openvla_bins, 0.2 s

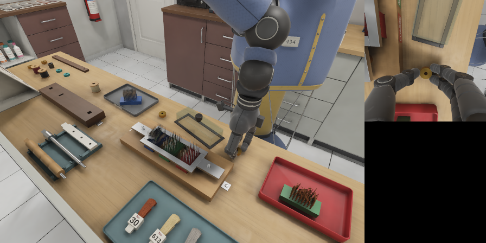R 175 87 637, 2 75 66, 60 -54 59, 22, tips 0 -24 176, 15 21 178, -15 21 178. Base. Camera 512, -1 -75 -66

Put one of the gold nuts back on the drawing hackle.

128 121 121 128 125 127 7 128 137 124 128 123 126 128 123 126 128 128 128
